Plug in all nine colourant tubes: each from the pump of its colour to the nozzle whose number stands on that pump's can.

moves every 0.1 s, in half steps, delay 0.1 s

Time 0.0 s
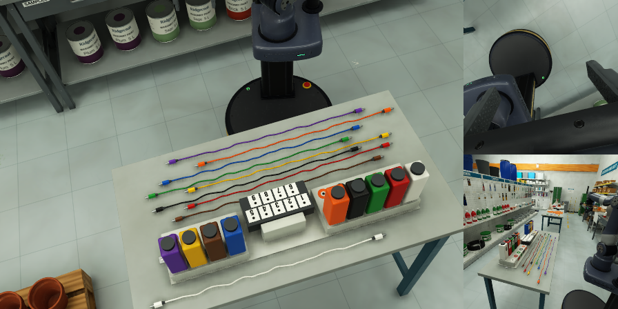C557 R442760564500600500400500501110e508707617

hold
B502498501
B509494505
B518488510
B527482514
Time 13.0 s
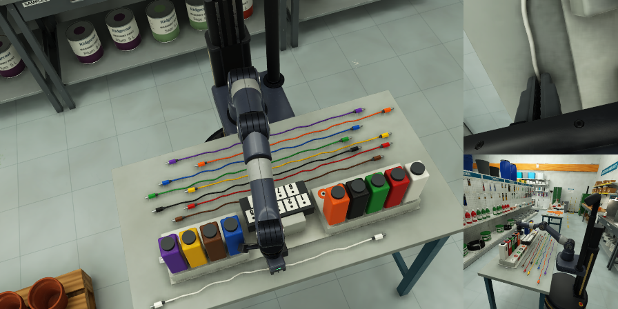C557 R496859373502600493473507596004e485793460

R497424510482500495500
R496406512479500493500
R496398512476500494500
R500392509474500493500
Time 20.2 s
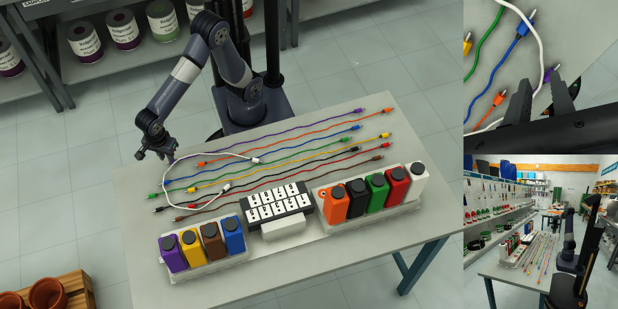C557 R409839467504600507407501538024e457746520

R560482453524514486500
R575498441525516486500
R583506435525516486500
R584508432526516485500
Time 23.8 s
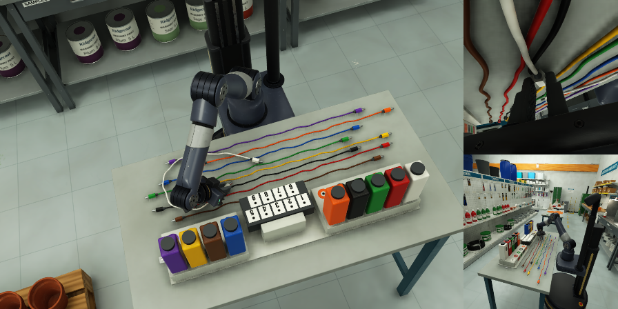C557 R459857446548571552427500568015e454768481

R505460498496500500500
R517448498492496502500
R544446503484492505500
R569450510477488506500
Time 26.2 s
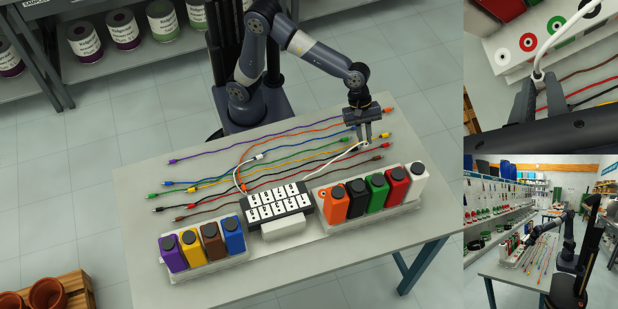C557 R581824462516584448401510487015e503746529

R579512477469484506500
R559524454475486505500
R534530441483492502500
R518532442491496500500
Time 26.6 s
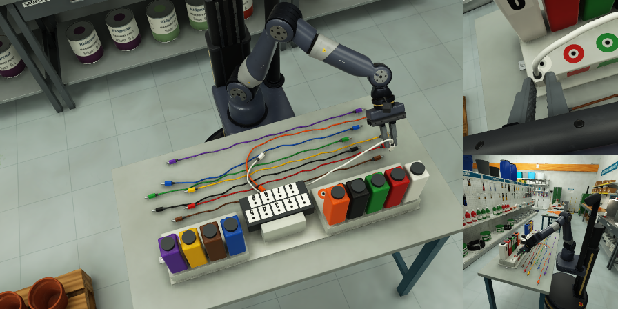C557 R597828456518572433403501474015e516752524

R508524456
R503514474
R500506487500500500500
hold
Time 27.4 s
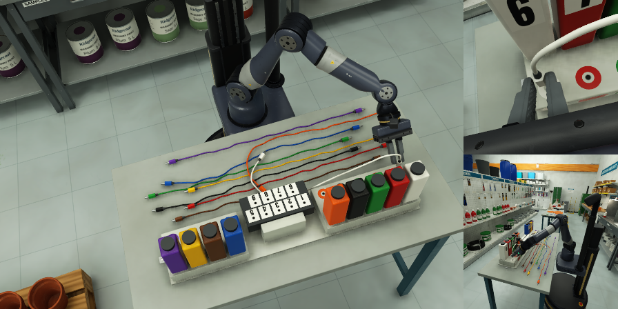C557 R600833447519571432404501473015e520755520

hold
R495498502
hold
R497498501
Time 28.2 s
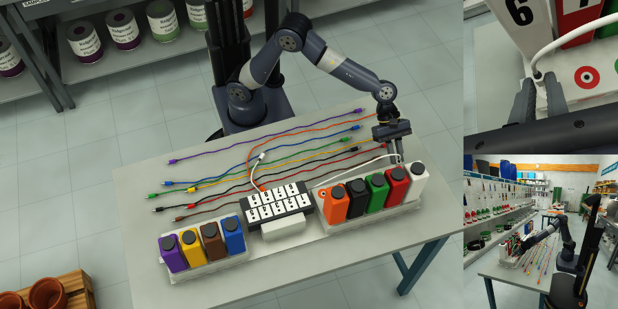C557 R599833447519571432404500473015e520755520

R496530498
R496530498499498502500
R496528500
R495528502
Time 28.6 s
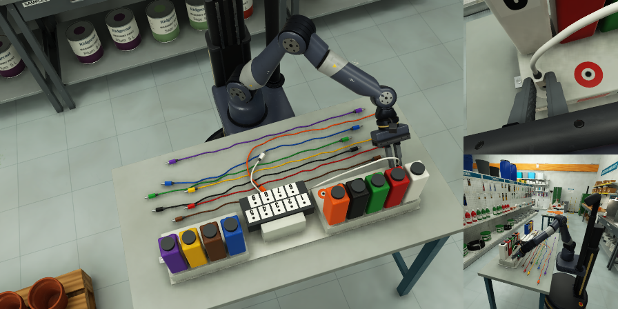C557 R599840447518570431404498473015e523757519

R496530503
R496540503
R495546504
R494554503
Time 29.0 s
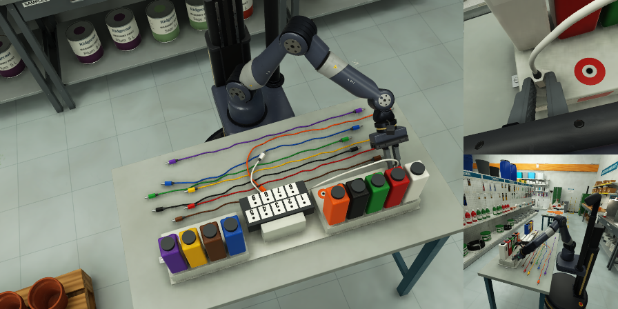C557 R599842447519567428404499473016e524758519

R494554503
R495544502
R496532500
R496520500
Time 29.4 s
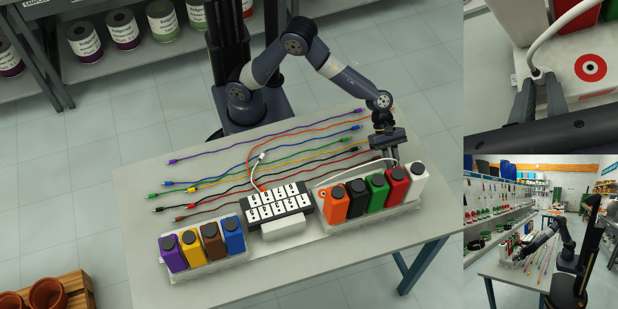C557 R599844447520567429404499473015e524758519

R496508498508500507500
R498496499
R498494499
hold
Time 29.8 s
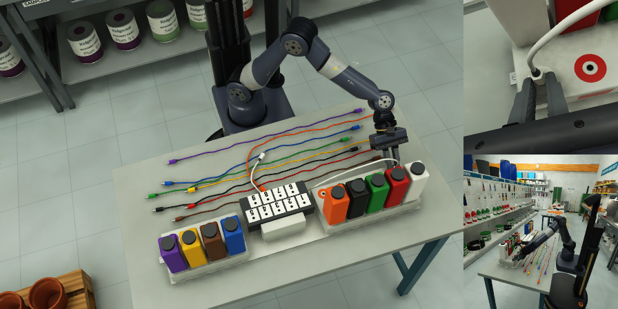C557 R599844447518570431404498473015e524758519

hold
R498494499500500500510
R498494499500500500506
hold
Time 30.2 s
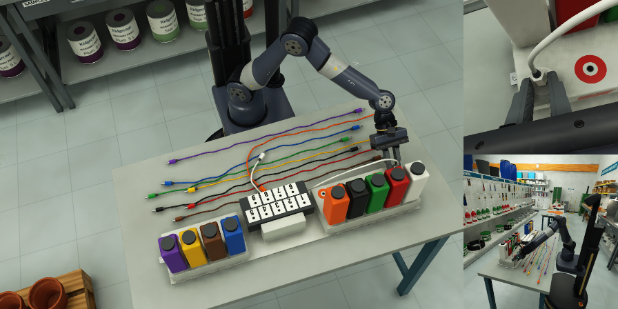C557 R599843447518571431404498473021e524758518

hold
R498496499
R499490497
R501482494
R502474492499500497500
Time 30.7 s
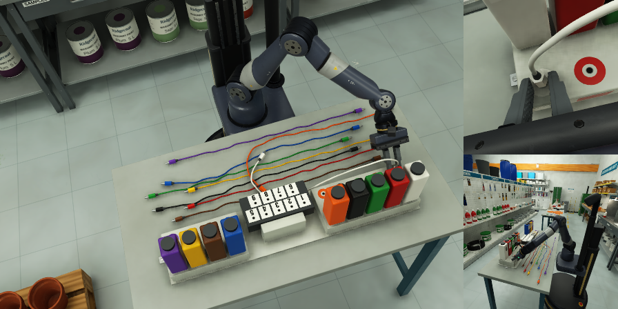C557 R599842446518571431404497473021e523758518

R500474491502500496500
R499478493502500496500
R498488495
R499494497
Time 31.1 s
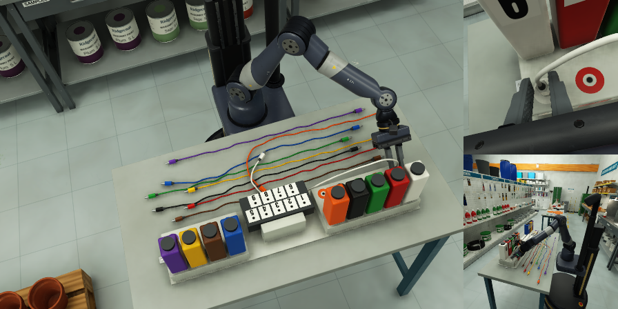C557 R599837445519571432404500473021e522757518

R498498499
hold
hold
R497498501500500500479
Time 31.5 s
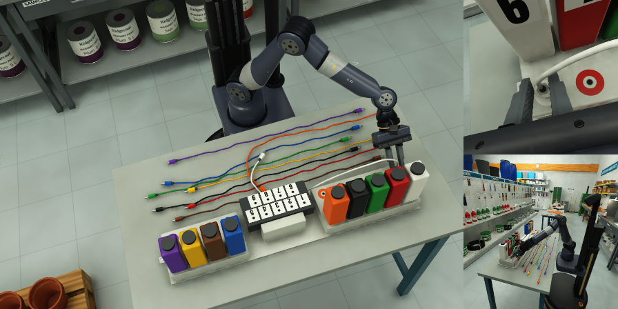C557 R599837444519571432404500473021e522757518

hold
hold
hold
hold
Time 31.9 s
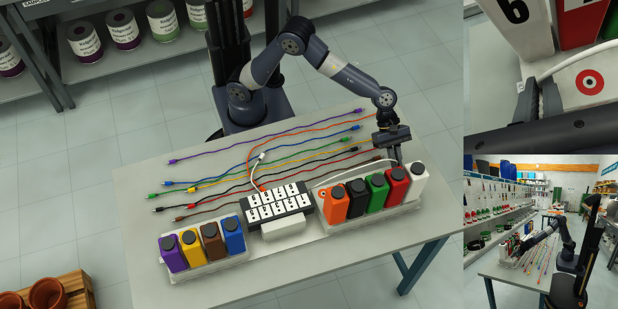C557 R599837444519571432404500473008e522757518

hold
R499504502
R497510501
R496520503
R496534503
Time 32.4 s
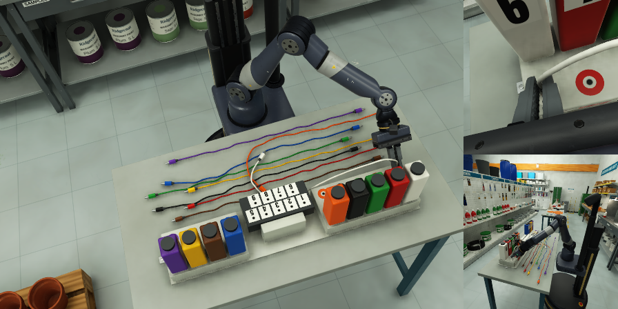C557 R599837444519570431404500473008e522757518

R495546504
R494554503
R495554502
hold
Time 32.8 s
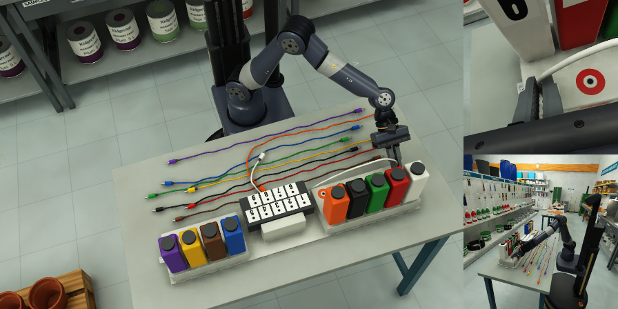C557 R599838445521567429404501473008e522757519

R495544502
R497532501
R498520499
R498508499
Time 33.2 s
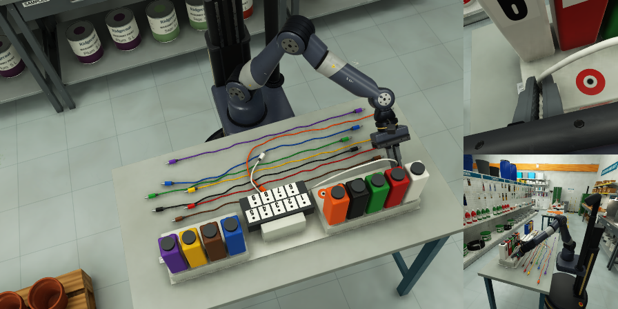C557 R599838445521568429404501472008e522757519

R498502499
hold
hold
R498502499500500500516
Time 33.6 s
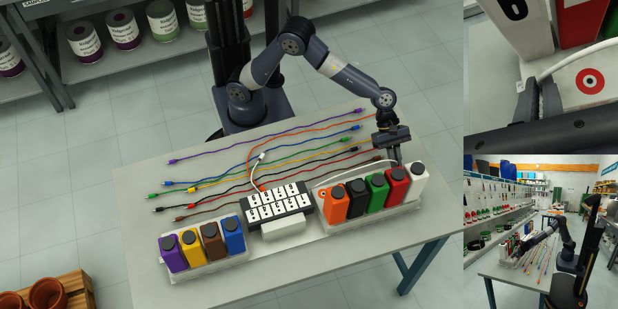C557 R599838444519570432404500473008e522757518

hold
hold
hold
R499496502
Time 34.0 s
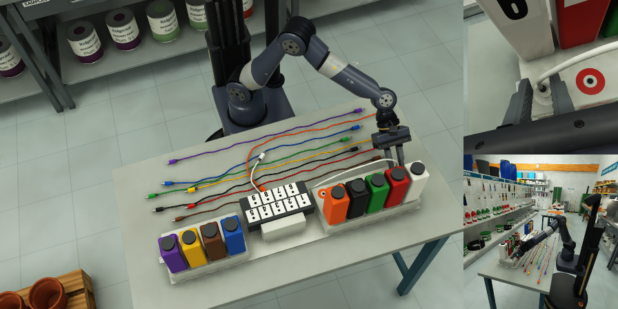C557 R599838444519570432404499473024e522757518

R498490508
R493482517
R487470536504502500500
R482460554510504499500
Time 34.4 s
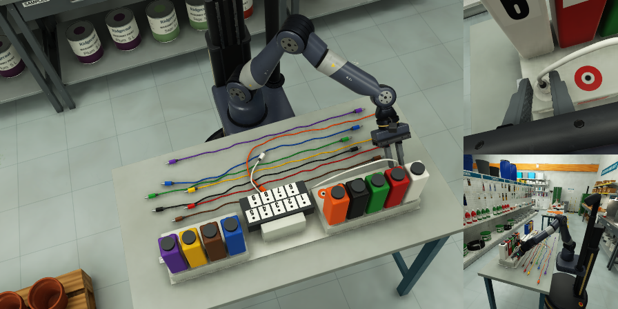C557 R599836447519571432404500473024e521756519

R473458572518508496500
R460462578527512496500
R437474566534514496500
R414490545539516496500
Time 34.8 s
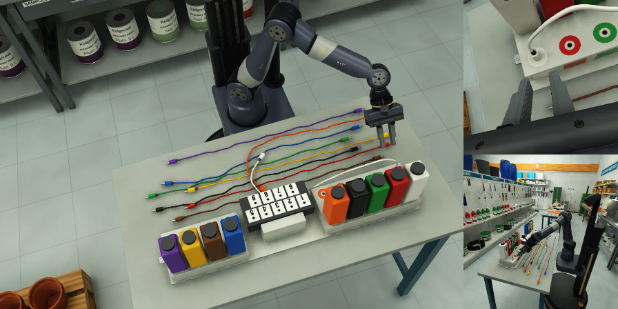C557 R590827464516582445402507481024e508748527

R392504519541516495500
R378512502544516494500
R370516496544518494500
R370516496543518496500
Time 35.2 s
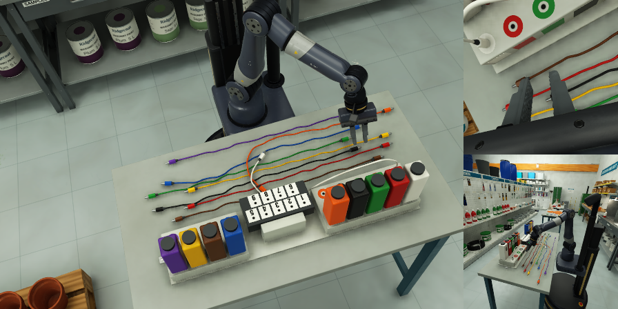C557 R565829466515595471401515497024e493744529

R370516496543518496500
R373514495543518496500
R370514496543518496500
R370512496541516495500
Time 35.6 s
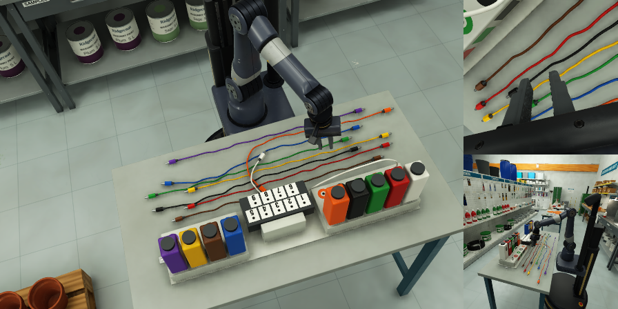C557 R537832465517599501403517515024e485742529

R371512494543516496500
R371512494543518496500
R371512494543518496500
R373512495543516496500
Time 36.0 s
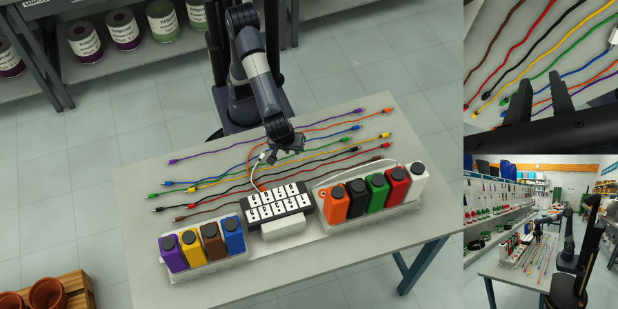C557 R510835464524593529406514532024e481744521

R377514497543516496500
R387518498542516498500
R411530504539514499500
R442542510535512498500
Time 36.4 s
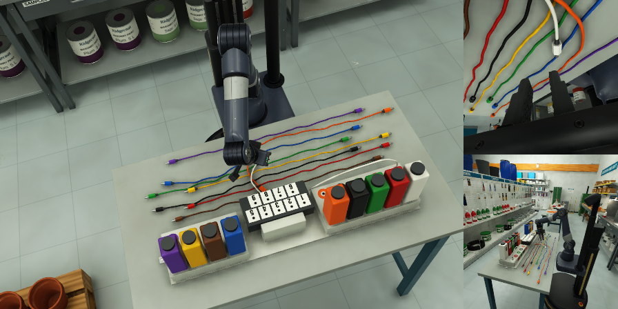C557 R489838463532581550411507545024e475747508

R473542513525508500500
R493532510516506500500
R501518507
hold
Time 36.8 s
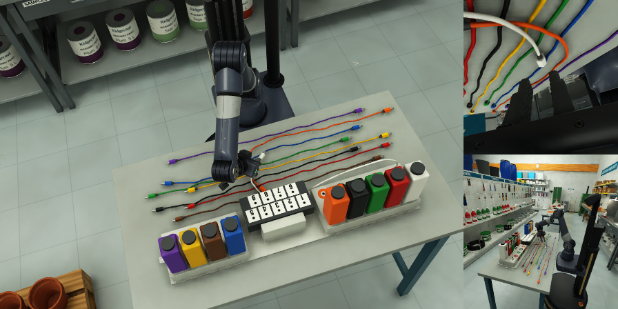C557 R484846465536571561414500551024e471754496

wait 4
R500500500
hold
hold
R505508512500502500500
R513516523502504501500
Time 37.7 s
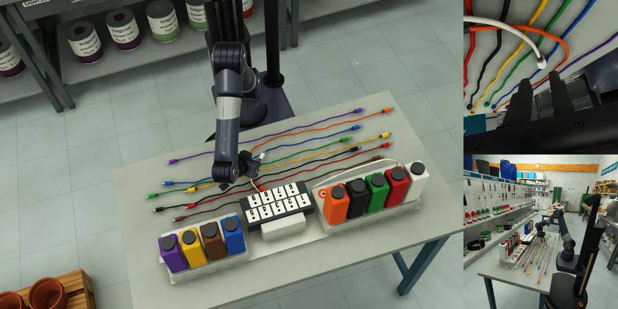C557 R484846465536571561414500551024e471754496

R521526536502506501500
R523534542500506500500
R519534537
R515530526500502500500
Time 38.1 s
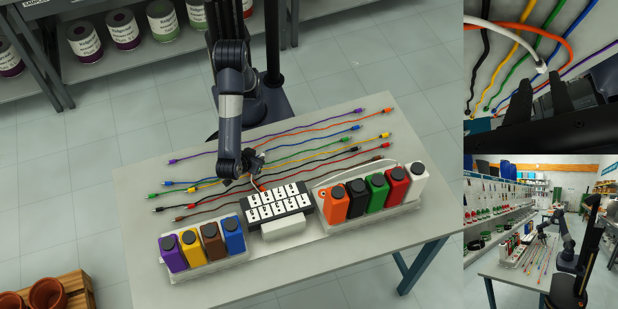C557 R488852472538571560416499554024e472753498

R509522516
R504514509
R502508505
hold
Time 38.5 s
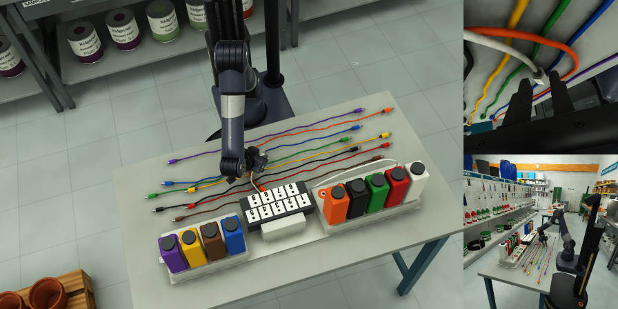C557 R490857476538571560416499555024e473753497

hold
hold
R498498499500500500476
hold
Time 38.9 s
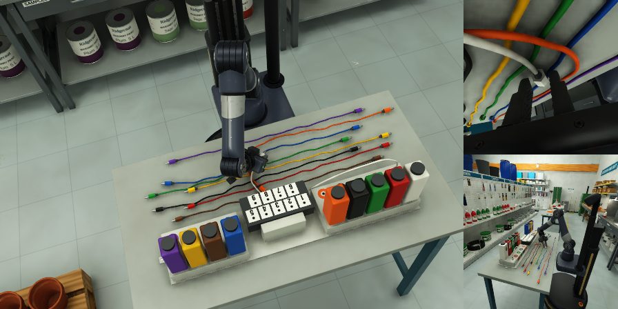C557 R490857476538571560416499555024e473753497

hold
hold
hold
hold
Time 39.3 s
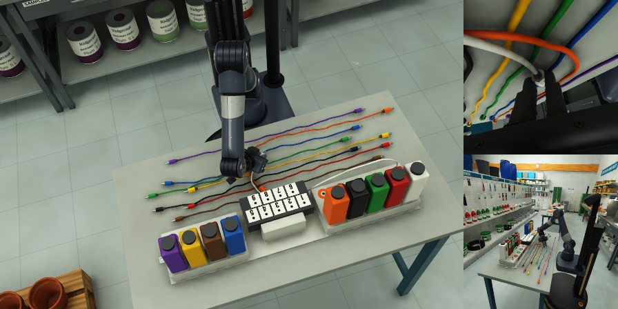C557 R490857476538571560416499555013e473753497

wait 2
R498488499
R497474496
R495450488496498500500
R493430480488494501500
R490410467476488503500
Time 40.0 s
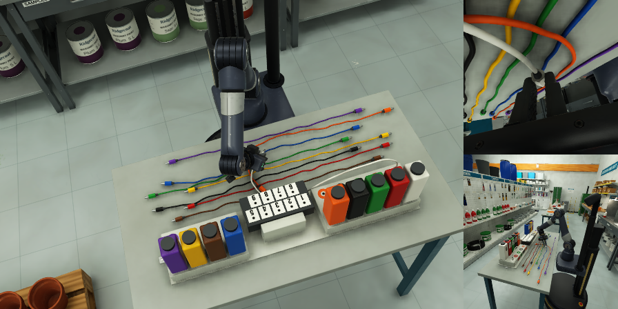C557 R490849474538572558416501554014e473750504

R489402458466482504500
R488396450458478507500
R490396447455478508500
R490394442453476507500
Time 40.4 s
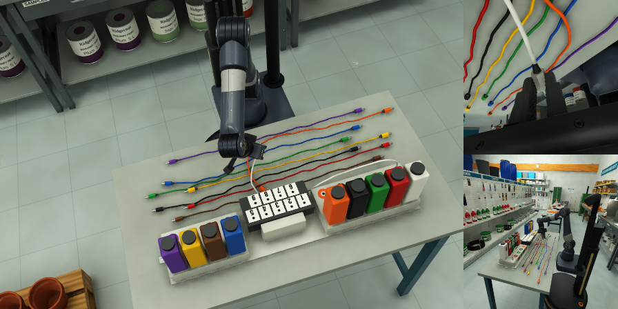C557 R487831466529585544410509542014e475745516

R492394439451476507500
R492398430451476507500
R493404421451476507500
R492412409451476507500
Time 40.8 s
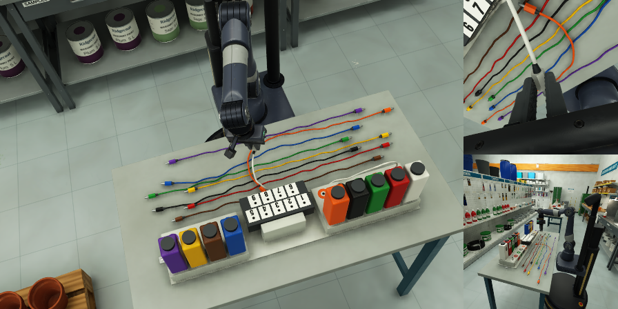C557 R486807452518597514403515521013e476742528

R492414400451474507500
R494416397451474507500
R494416397451476507500
R496414398451476507500
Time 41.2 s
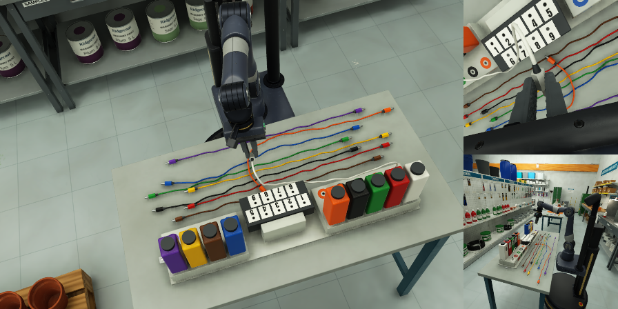C557 R484786429513596477401512493013e477743525

R500420400451478506500
R518440408459482505500
R538466416470486504500
R566498424483492502500
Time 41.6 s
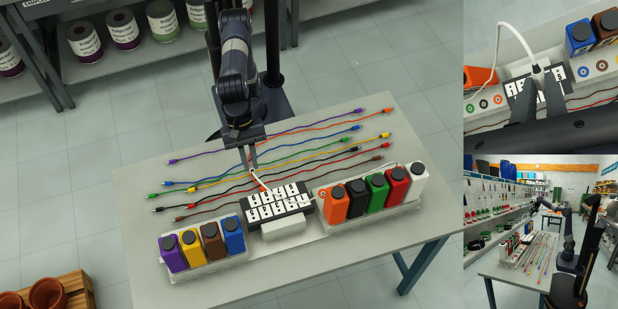C557 R487770408514585450403502476013e477745517

R585524435491496500500
R591546454
R586560471496500498500
R576574493494500499500
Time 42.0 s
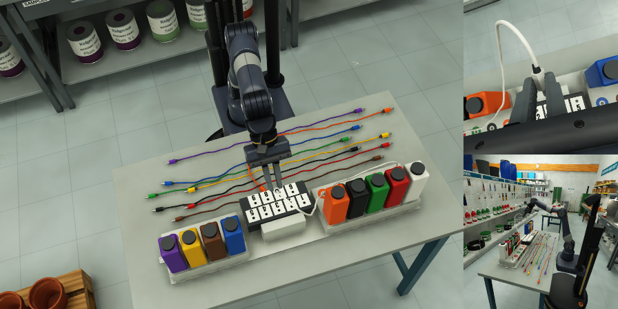C557 R505777395515582445404500473013e483748508

R564580516492500498500
R542570548490500497500
R523556571490500497500
R502540597488500496500
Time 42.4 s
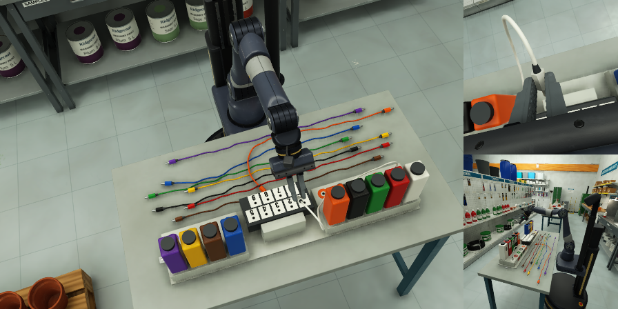C557 R517793401516578440404500473013e483744519

R489530608488500496500
R484534610491500495500
R484548596495500497500
R489568571496500498500
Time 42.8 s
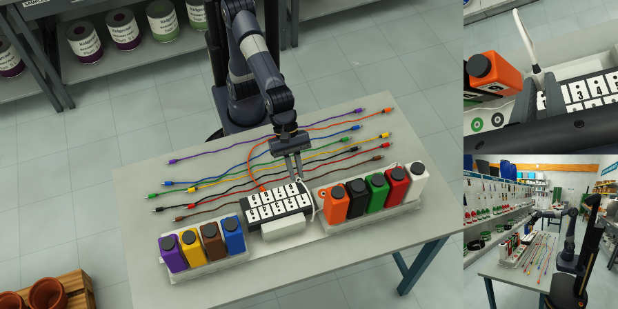C557 R515801423519572433404500474013e477741541

R492582544497498501500
R496586516
R499574497500500500500
R501550489
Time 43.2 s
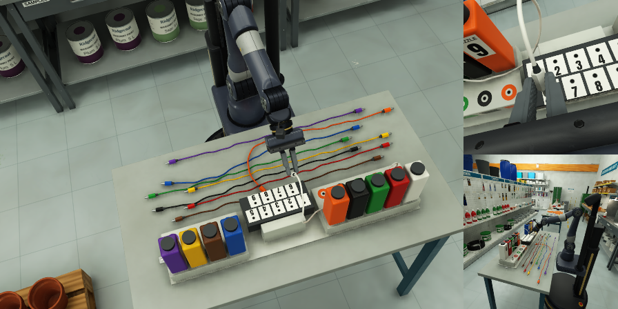C557 R514817431519571432404500473013e476741543

R502526492
R500510496
hold
hold
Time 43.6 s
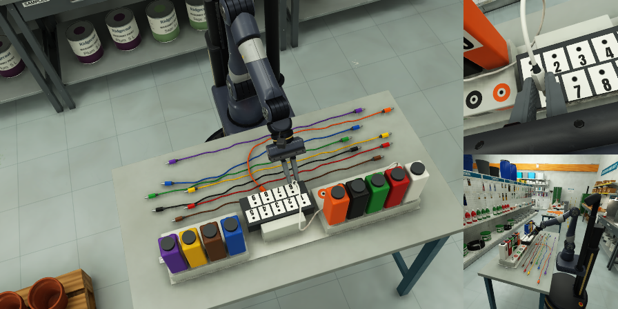C557 R515824429519571432404500473013e478741537

hold
R498502499498504499500
R499502497494508499500
R499504497488514501500
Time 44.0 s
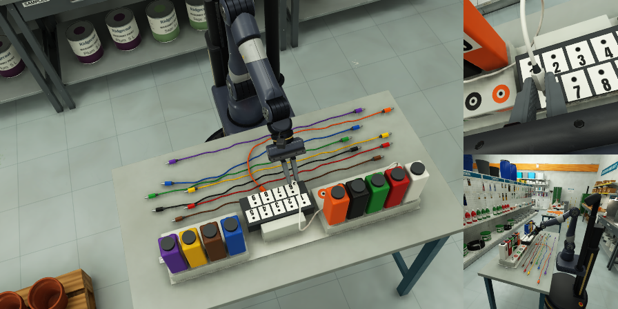C557 R514824429517570430403500476013e478741537

R500506496487520500500
R498506495485522499500
R499506493484522500500
R498506495482524499500
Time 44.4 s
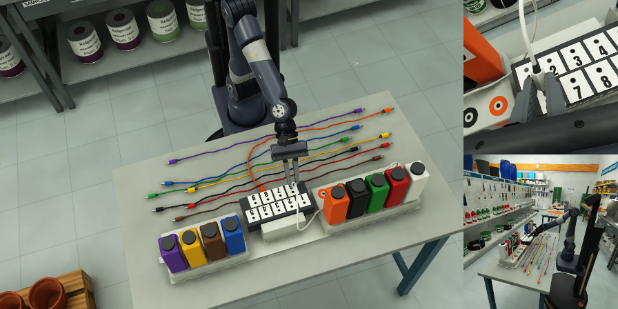C557 R514826427505562421400497492013e480742535

R498506492480526498500
R498504492478528499500
R497504494478528499500
R498504495480524498500
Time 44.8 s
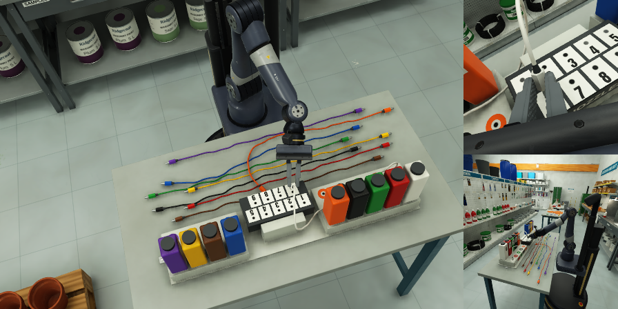C557 R514827426491550414400498510013e484742530

R497502496488518498500
R498500499491512500500
R498500499
hold
